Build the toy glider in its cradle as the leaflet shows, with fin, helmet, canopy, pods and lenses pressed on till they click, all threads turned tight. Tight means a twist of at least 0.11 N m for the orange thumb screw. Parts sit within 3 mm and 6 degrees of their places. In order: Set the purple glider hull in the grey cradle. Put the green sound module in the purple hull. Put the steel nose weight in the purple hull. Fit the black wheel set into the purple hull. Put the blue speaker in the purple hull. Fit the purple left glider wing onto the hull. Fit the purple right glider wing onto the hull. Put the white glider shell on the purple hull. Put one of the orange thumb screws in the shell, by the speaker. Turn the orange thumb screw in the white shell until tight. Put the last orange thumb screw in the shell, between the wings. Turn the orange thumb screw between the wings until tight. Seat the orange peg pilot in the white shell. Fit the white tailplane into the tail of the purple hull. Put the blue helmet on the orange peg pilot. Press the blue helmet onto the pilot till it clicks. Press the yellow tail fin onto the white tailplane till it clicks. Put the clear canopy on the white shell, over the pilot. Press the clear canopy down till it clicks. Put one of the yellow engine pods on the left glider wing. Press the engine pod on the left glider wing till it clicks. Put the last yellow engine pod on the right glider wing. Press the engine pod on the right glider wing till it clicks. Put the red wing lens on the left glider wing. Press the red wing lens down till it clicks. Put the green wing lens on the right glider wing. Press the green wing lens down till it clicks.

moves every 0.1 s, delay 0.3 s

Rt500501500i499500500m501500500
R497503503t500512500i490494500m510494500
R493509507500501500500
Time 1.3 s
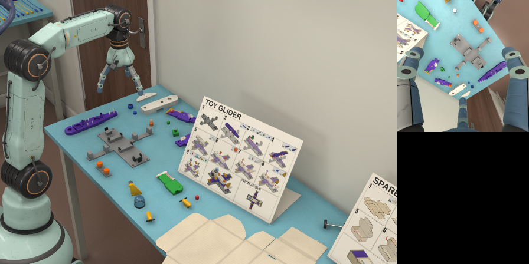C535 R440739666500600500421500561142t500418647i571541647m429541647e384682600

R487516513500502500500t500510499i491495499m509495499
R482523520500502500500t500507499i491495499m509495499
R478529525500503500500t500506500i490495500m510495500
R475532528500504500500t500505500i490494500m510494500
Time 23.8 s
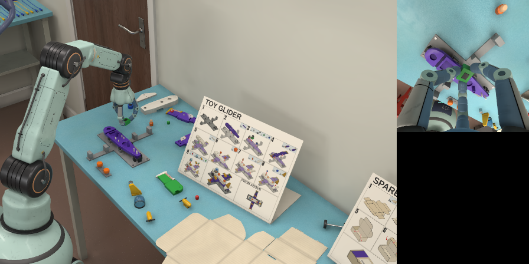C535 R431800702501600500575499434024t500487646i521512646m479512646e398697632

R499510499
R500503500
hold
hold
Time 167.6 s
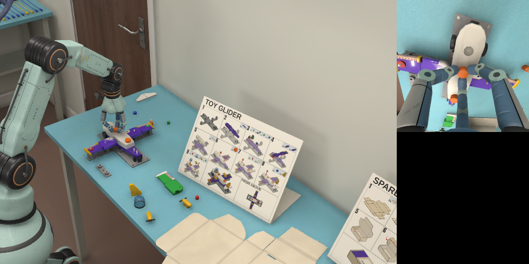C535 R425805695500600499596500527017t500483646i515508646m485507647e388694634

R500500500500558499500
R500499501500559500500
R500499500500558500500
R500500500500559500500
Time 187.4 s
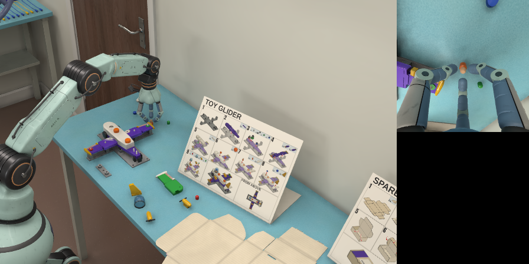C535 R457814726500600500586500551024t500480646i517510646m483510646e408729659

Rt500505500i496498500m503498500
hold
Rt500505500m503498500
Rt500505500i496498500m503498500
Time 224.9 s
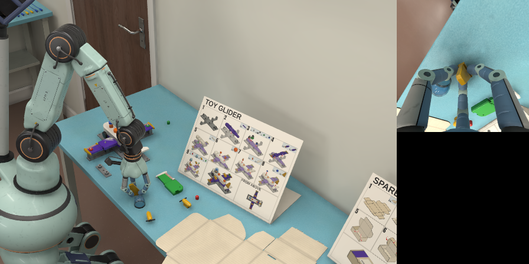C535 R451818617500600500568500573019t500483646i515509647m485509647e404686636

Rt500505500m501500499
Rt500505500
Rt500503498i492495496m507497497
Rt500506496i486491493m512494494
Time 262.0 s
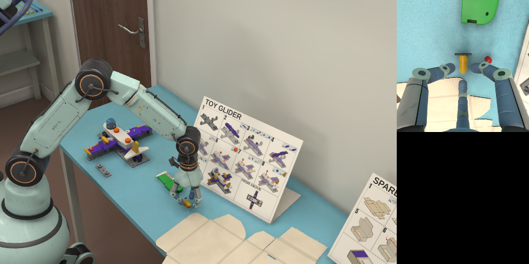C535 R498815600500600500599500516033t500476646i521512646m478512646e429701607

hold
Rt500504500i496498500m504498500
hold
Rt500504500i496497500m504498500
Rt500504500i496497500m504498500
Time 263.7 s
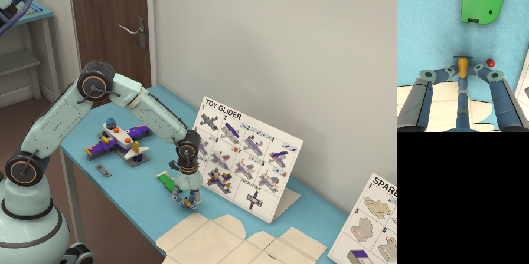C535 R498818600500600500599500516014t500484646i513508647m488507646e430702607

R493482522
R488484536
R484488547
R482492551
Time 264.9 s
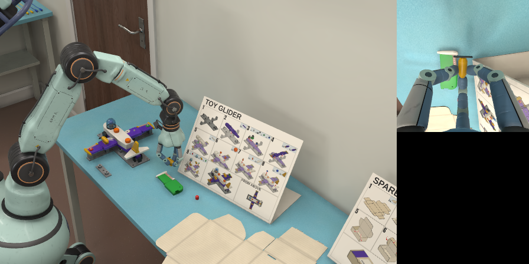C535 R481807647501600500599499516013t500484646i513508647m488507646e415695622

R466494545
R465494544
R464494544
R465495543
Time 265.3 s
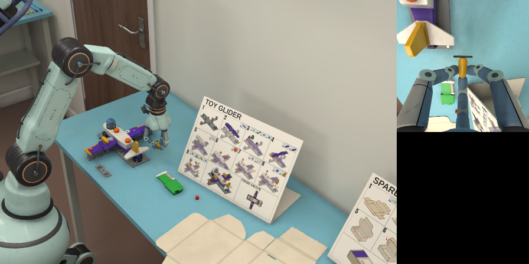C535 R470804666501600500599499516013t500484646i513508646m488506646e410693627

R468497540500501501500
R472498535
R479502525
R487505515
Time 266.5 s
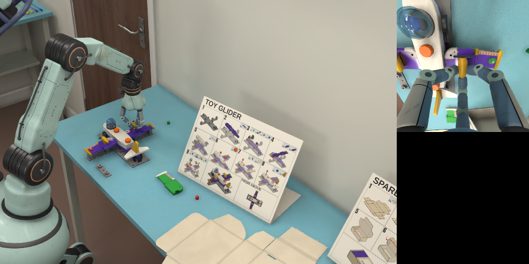C535 R444803698500600500599500515013t500484646i513507646m489506646e403694637

R500506500i488490492m510494494
R500505500
R500505500
hold
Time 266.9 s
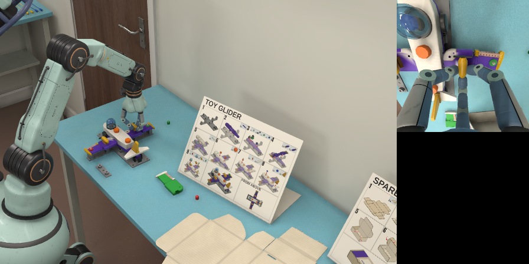C535 R445805698498600502599501515013t500484646i513507646m489506646e404695638

R500501500
hold
Ri488490493m509493495
Rt500509496i491492495m507495496
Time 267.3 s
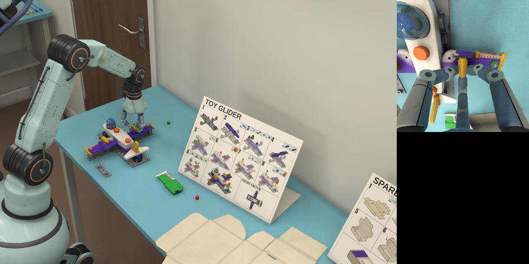C535 R445807698498600502599501515013t500484646i513507646m488506646e404695638

Rt500503499i497497499m502498499
Rt500499500i501500500m499501500
Rt500497500i503501500m497502500
Rt500495500i504502500m496503500
hold
Rt500498500i503502500m497502500
Rm497502501
R500499500
R500494500
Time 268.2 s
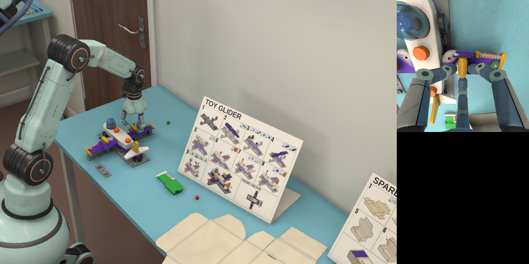C535 R445807698498600502599501515023t500479647i517509647m485509646e405696638

R500489500
R500487500
R499488500500499500500t500505500i495497500m505497500
R498492501499491499500
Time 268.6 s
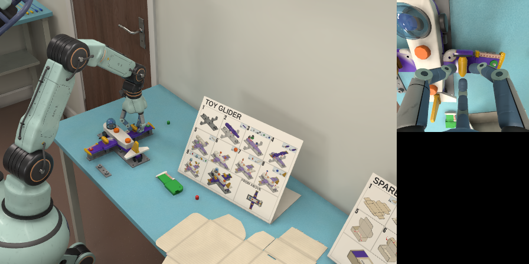C535 R445805698498600502599501515027t500478647i519511647m482511647e404695638

R497497502499482499500t500505500i495497500m505497500
R496500503499479499500t500505500i495497500m505497500
R495500503500479499500t500505500i495497500m505497500
R495500503500478500500t500505500i495497500m505497500
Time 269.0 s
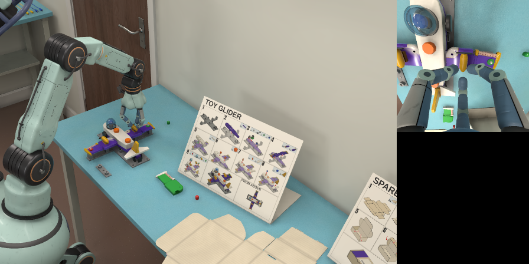C535 R444801698499600501597501524018t500483647i515508647m486508647e403694636

R496500502499480500500t500505500i495497500m505497500
R498500501499488500500t500505500i495497499m505497499
R499500500500496500500t500505500i495497499m505497499
R500500500t500502500i498499499m502499499
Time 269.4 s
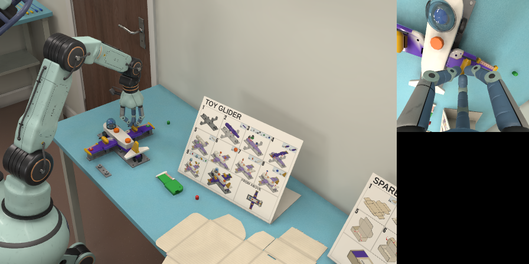C535 R442801699500600501584500554006t500489647i509505647m491505647e402694637

Rt500504498i494497497m506496497
Rt500505497i493496496m507496496
Ri493496497
Rt500504498
R500501500
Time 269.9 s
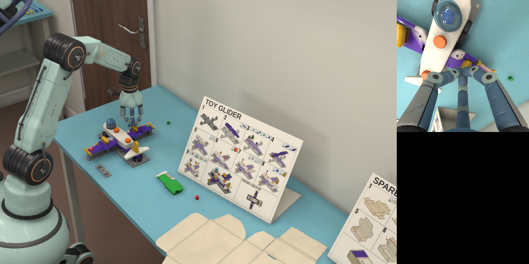C535 R442801699500600500580500560000t500492647i507504647m494504647e402694637

R500503500
R501505500
R501508500
R500510500
R500513499
R500516499
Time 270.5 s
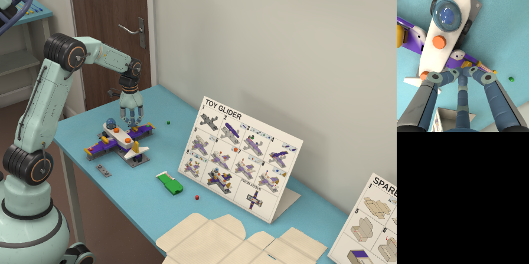C535 R442802699500600500580500560000t500492647i506503648m494504647e402694638

R500519500
Ri495499498m506498498
R499518499t500505497
Ri495500498
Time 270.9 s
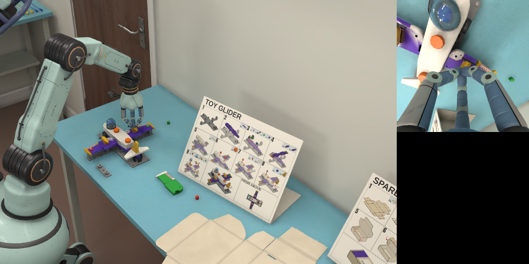C535 R442803700501600501580499560000t500491647i506501646m493502646e402694638

Ri495501499m506500499
R498516499t500505498
R498505499
R499494499t500504498m505500499
R500491500t500501499i498501499m502500499
R500491499t500495499i504504499m496503499
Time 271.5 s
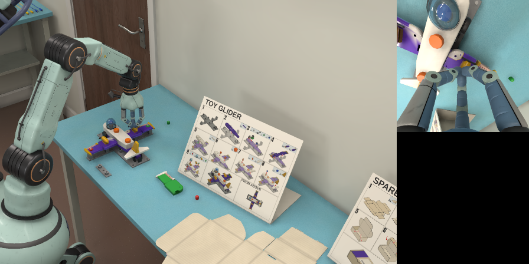C535 R443803700501600501580499560000t500491647i507501645m494501645e403695638

R504491494t500492500i508506500m492505500
R510490487t500494500i506505500m494504500
R519494474t500492501i508505501m491505501
R527499462t500494500
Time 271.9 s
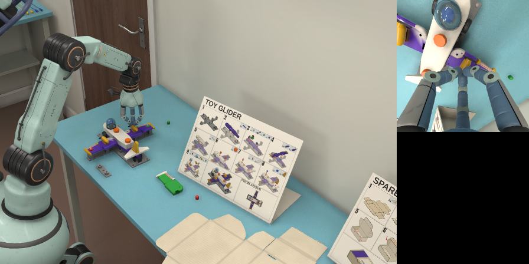C535 R442800699500600500580500560004t500489646i508505646m492504646e402694637

R533503455t500496500
R536506452
R536507451i500499500
R536506450i500499500
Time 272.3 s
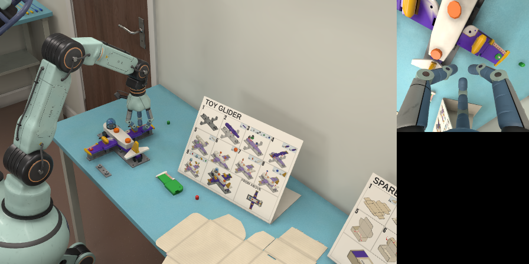C535 R452798686500600500580500560024t500480647i517511647m483510647e402691631

R536506451
R536507451
R536507451
R536506451
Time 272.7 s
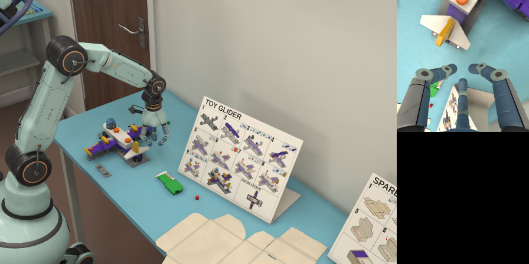C535 R465800667499600501580500560025t500479646i518510647m482510647e406691625

R536507451
R536507451
R535507451
R534507453
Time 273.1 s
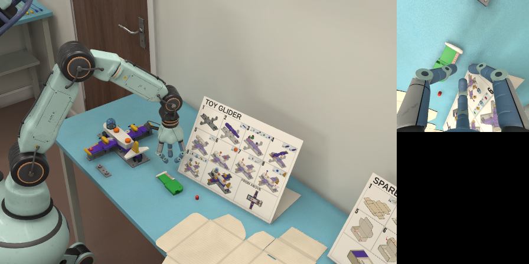C535 R483803642499600501580500560025t500479646i518510647m482510647e413693621

R531511457
R527515463
R518517476
R509516488
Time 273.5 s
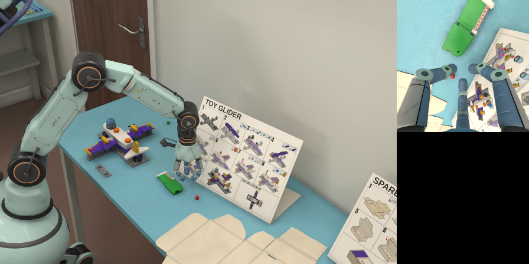C535 R497806624499600501580500560025t500479646i518510647m482510647e424698615

R503510496
hold
R499501500
hold
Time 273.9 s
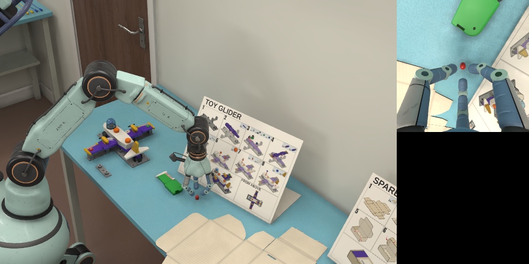C535 R505813612500600500580500560025t500479646i518510647m482510647e432704611

hold
hold
R501500501
hold
hold
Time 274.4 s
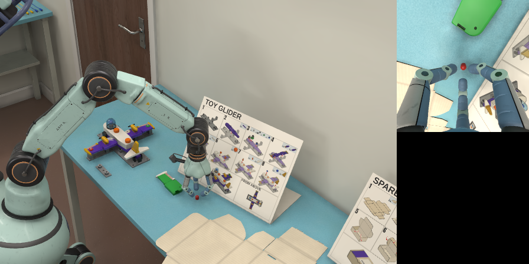C535 R505814612500600500580500560025t500479646i518510647m482510647e432704611

hold
R500507500
R500513500
R500515500
R500513500
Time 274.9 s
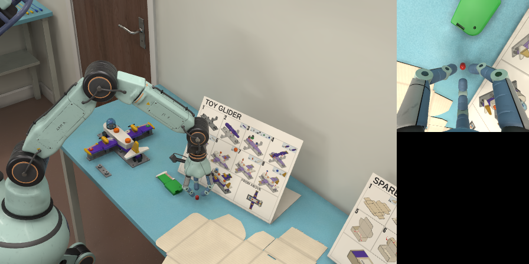C535 R505814612500600500580500560025t500479646i518510647m482510647e432705611

R500507500
hold
Rt500505500i496498500m504498500
hold
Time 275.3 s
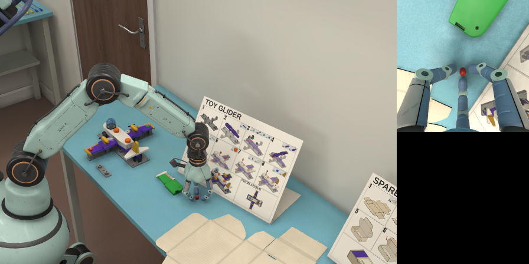C535 R505820612500600500580500560025t500479646i518510647m482510647e435707611

Rt500505500i496498500m505498500
Rt500505500i496498500m505498500
Rt500505500i496498500m504498500
Rt500505500i496497500m504497500
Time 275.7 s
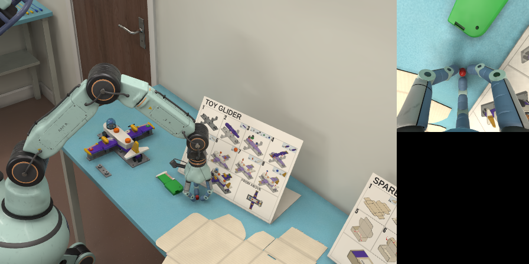C535 R505820612500600500580500560018t500484646i515508647m485509647e435707612

Rt500503500i496497500m504497500
R500503500t500503499i496498498m504498498
Rt500507496i491495494m509495494
R499503500t500511493i486493491m513492491
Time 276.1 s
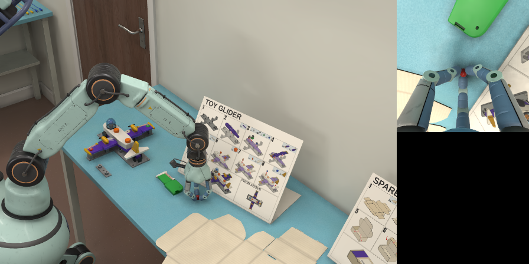C535 R505819612500600500580500560010t500488647i512507647m488507647e435707611

Rt500510494i487492492
hold
Ri488493493m513494493
hold
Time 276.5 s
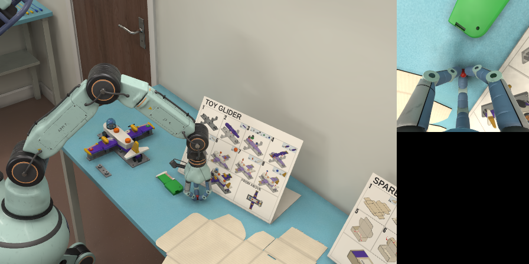C535 R505820612500600500580500560008t500489646i511506646m489506646e435707611

hold
R497494502500499500500
R491486506500497500500
R478483513500494500500
R465484520500490500500
R456487525500487500500
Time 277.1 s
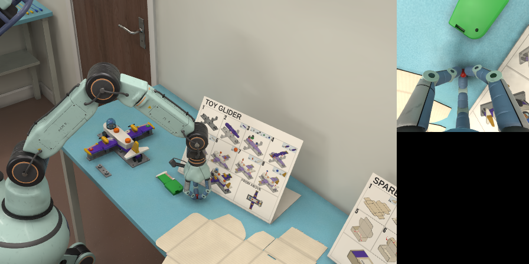C535 R504818613500600500579500561008t500489646i511506646m490506646e434706612

R451491528500485501500
R449493529500485501500
R448494529500485501500
R449494528500485501500
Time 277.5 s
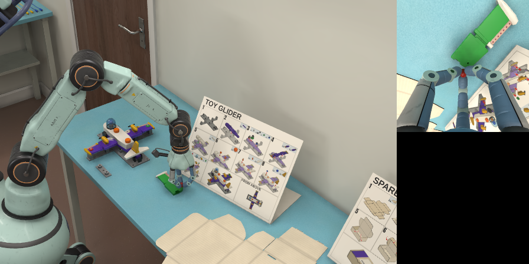C535 R488812622501600500569499573008t500489646i511506646m490506646e422697615

R449494529500485501500
R449494529500485501500
R449493530501485501500
R450493530501485501500
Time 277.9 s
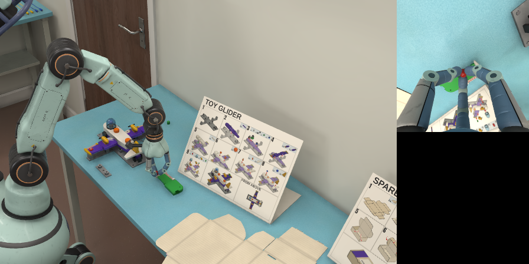C535 R468810633501600500552500585008t500489646i511506646m490506646e406689617

R449494529500484501500
R449494529500484501500
R449494530501485501500
R449494530501485501500
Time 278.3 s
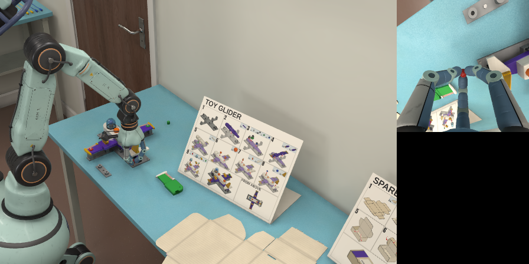C535 R443807648501600500529500596008t500489646i511506646m490506646e393684615

R449494529500485501500
R453495527500486501500
R459498524501488501500
R470502518501492502500
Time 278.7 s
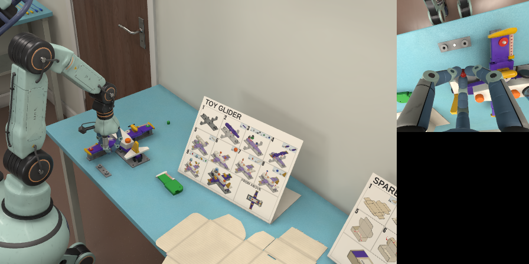C535 R424804659501600500508500600008t500489646i511506646m490506646e384681611

R481505512500495502500
R491504507500497501500
hold
hold
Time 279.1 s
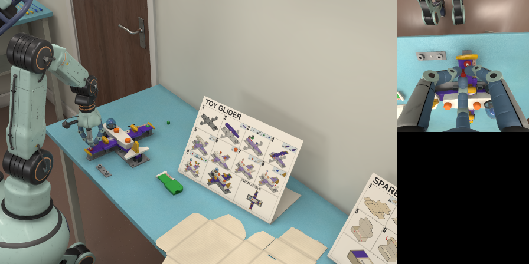C535 R406804668501600500491500600008t500489646i511506646m490506646e384681610

hold
R501504499
R501507499
R501507499
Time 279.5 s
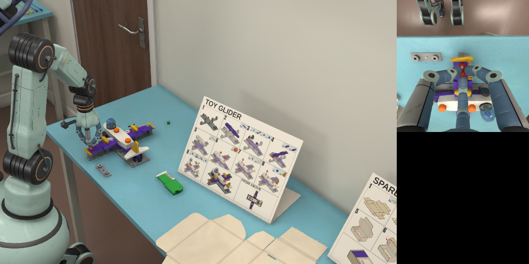C535 R404805670500600500488500599008t500489646i511506646m490506646e385681612

R501506500
R500506500
R500505500
R499503501
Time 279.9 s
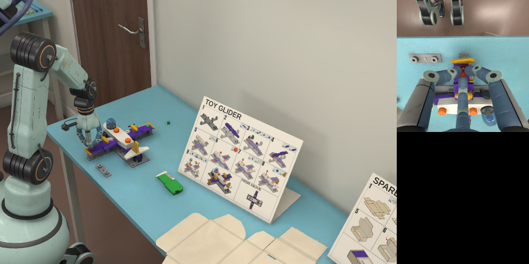C535 R404807670500600500488500599008t500489646i511506646m490506646e385682613

hold
R499501501
R500501501
hold
